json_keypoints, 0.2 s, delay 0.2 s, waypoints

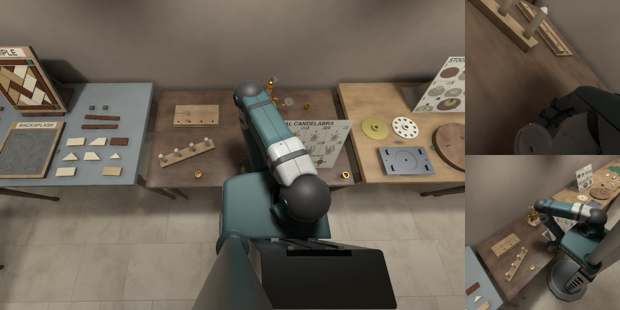R 282 99 26, 0 0 -100, 94 35 0, 50, tips 15 12 124, 24 77 125, 7 77 125. Base. Head 0 69. Camera -4 173 988, 36 0 -93, 0 -100 0
{"arm": {"points": [281.8, 99.0, 146.3, 249.0, 87.3, 26.2, 315.1, 111.7, 26.4], "thumb": [15.2, 11.7, 124.3], "index": [23.8, 77.1, 125.2], "middle": [6.7, 77.3, 124.8]}, "base": [0.0, 0.0, 0.000], "head": [0.000, 1.200]}

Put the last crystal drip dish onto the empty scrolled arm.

{"arm": {"points": [331.6, 109.3, 176.3, 306.0, 99.9, 56.2, 358.1, 119.0, 56.4], "thumb": [16.2, 26.7, 123.3], "index": [22.8, 70.1, 124.2], "middle": [5.7, 70.3, 123.8]}, "base": [0.2, 0.0, 0.000], "head": [-0.002, 1.182]}
